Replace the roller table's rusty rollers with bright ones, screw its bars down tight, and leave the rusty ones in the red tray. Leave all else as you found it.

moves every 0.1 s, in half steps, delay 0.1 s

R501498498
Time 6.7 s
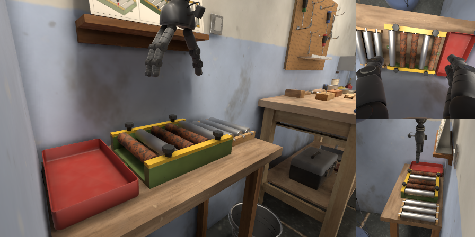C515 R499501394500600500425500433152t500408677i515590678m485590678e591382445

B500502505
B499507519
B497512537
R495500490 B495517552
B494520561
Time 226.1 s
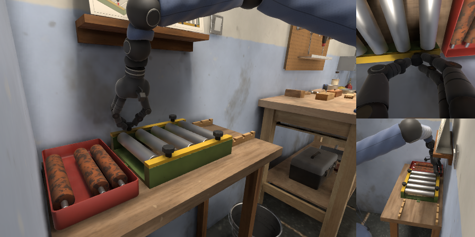C515 R457548413479594528405487473016t500479675i515521678m485514675e564433439

R496502494478588526500m500490496
R496504494480588527500
R494504492485564520500i500478490m500495498e497530516
R494504494492530512500t500524489i500480491m500491496e497516508
hold
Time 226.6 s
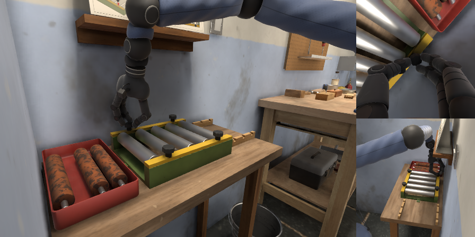C515 R457547412479594527409471530015t500479675i515521678m485512674e564438442

hold
R492502493t500522491i500482493e499500497
R494498494499500502500t500510496i500492497m500496498e501486492
R495486490499502502500t500499500i500501500m500501500e503472484
R502474488499502502500t500498500i500502500m500502500e508472490
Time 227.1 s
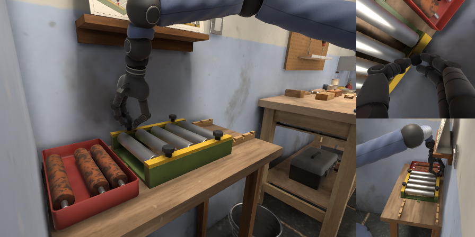C515 R457547412479594528409471530016t500478675i515521678m485512674e564434440

R519466494503484497500t500498500i500503500m500503500e522470503
R540466507510458491500t500497500i500505500m500504500e535466516
R556478523515434482500t500495501i500507500m500511502e546466526
R561488531518418477500t500495501m500512503e549466529
R562494536522412474500t500496501m500510503e552468528
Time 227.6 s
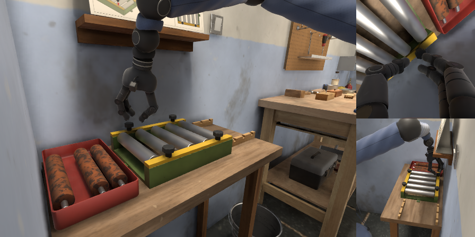C515 R467541415478594527403481486031t500472675i515528678m485523676e574424444

R564496534522412474500m500506502e552468526
R563496532520414473500e551484536
R559492533519416475500m500502500
R557496536521416475500
R559498539522412474500m500501500e552478522
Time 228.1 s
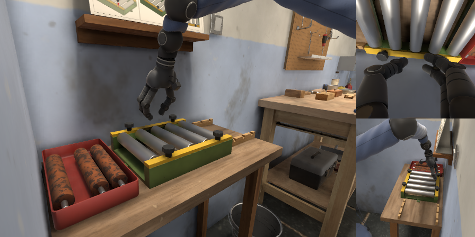C515 R482541424477593527436507424037t500470676i515529678m485529678e589417452

R553498543522412474500e550478519
R545500547522414474500e547482518
R537504546519422475500e540498526
R529506544518430479500e534510531
R517514537513448486500e520528534
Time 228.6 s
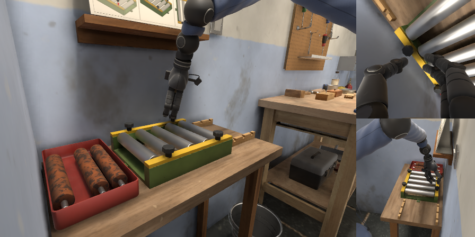C515 R495542437477593527516531406037t500470676i515529678m485529678e602414458

R506524527507470492500i500499500m500499500e505548540
R499530516504488495500t500509500i500490500m500491500e494550532
R495526509t500511500i500489500m500489500e488534517
R496516501t500507500i500493500m500493500
Rt500505498i500495498m500496498
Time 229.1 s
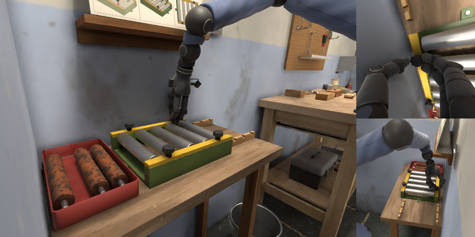C515 R495548442478593528530534411023t500476677i515523678m485521678e601421463

Rt500516493i500486494m500490495
Rt500526488i500479492m500482493
Ri500480492m500484494
R501502498499504502500t500526488i500478492m500483494
R501502498497510503500m500484494
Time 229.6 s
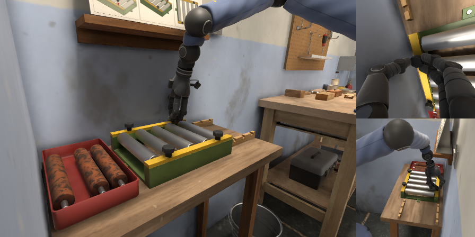C515 R495548442478593528530534411020t500478675i515522677m485519676e601422463

R501502498490536511500
R499502497483568520500e499524515
R499502497478590526500
R499502496478596528500e498530518
R499502496478596528500
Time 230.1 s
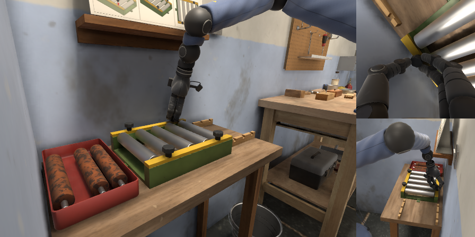C515 R495548443478593528477523405020t500478675i515522677m485519677e602426466

R497502495477594530500e500532519
R497504495477594530500
R496504494475596530500t500523490i500477491m500482493e502532518
R493504496475596530500
R493504496476596532500i500478491m500482492e502532518
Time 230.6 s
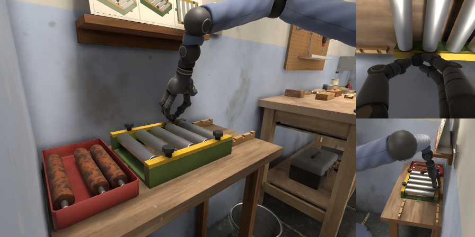C515 R496548443479594528407490464017t500480673i515522678m485518677e602432470

R493504496478594533500e502530518
R492506497477594530500e501528515
R491506497478586528500t500516494i500485494m500492496e501530515
R491502497487552519500t500504499i500495498m500497499e504512508
R491500497496514507500t500499501i500501500m500501500e504492499
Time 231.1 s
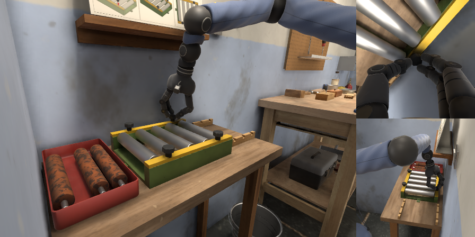C515 R496547442479594528413469537015t500480673i515522678m485514675e602436472

R492498497499494502500t500498501i500502500m500503500e504482493
R495500496503482497500t500498500i500504500m500505500e504482493
R497500497512452489500t500497500i500506500m500507501
R497498497519422481500t500494501i500506500m500510502e503482491
R499498497521408475500t500492502m500510502
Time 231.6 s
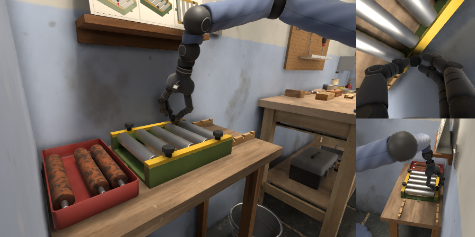C515 R495547442478594528404474513027t500474674i515526678m485519675e602430469

R501498498522406474500t500492503m500508502e499480489
R501500498522410474500t500497502i500501500
R501500498521416475500t500502501e498502499
R501502498521416475500t500503500
R500502500522410474500m500501500
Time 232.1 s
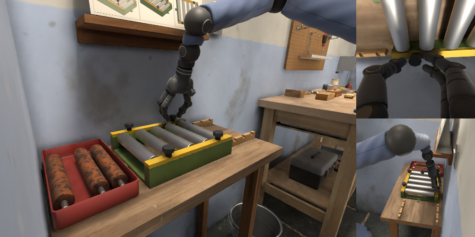C515 R495548442478593528430504429038t500468677i515529678m485529678e602427467

R499500497522408474500e496482488
R501498496522406474500
R501496496520418477500t500507499i500494500m500494500
R501498498513452486500t500513500i500489500m500489500e497490490
R501498498506480494500i500489500m500489500
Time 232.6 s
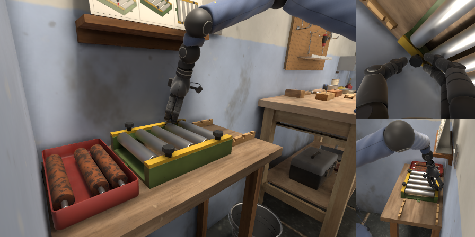C515 R495549442477593528495527404032t500472676i515526678m485526678e601422463

Rt500504498i500498499m500498499
Rt500514493i500490495m500494496
Rt500524488i500482492m500486494
Rt500525488i500481492m500485494
R502494494499502502500t500526488i500478492m500484494
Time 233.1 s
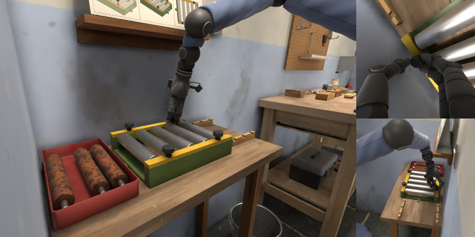C515 R495549443478593528499529404021t500477675i515522677m485519676e601421463

R502494494497508501500
R502494494494522506500
R500494494489550515500
R500494494484572522500t500526488e497522514
R500494494482580523500
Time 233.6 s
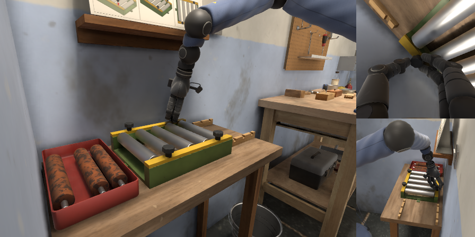C515 R495549443478593528473521406020t500478675i515522677m485518676e602424465

R500494494479582525500e499524515
R498494493479584525500
R496494492480584527500
R496496492480582527500t500523490i500476490m500483493e504528518
R496496494478582526500
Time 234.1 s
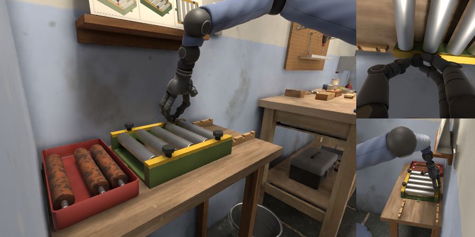C515 R496549443479593528411493455019t500479674i515523678m485519677e601429468

R494498494478584526500e503526516
R494500494480584527500e501526515
R494500494480584527500m500488495e501526515
R494502494483572524500t500524490i500479492m500490496e501526515
R492502493490542516500e501520511
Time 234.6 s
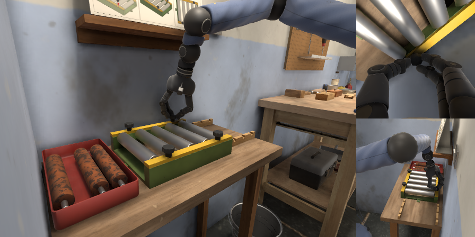C515 R496548443479594528406473521016t500479674i515522678m485512674e602434471

Re502512507
hold
hold
R490500492t500515495i500487495m500494498
R492496493499502504500t500503499i500498499m500499499
R493484489499504504500t500499500i500501500m500501500
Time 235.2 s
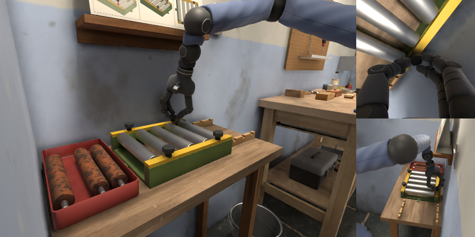C515 R496548443479594528409471530017t500478675i515522679m485512674e602434471

R500474481e512478496
R518462466498494499500t500501499i500502500m500503501e518464489
R538454450497480490500t500500499i500504500m500502500e525458489
R557458433495464484500t500489501i500512500m500514502e527440477
R563462420494454479500t500480502i500519500m500525503e524438474
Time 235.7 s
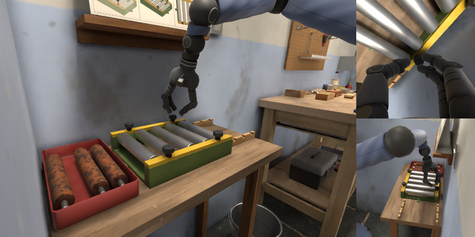C515 R502540433480595523405476518026t500474675i515527679m485518675e606422466

R561460413495448477500t500473502i500524500m500531503e518454479
R554456409493446477500t500472501i500525500m500531502e513466481
R546450408491446478500t500483500i500517499e507468479
R540442406490446480500t500492500i500509499m500512500e504466476
R535442410489448482500e501470477
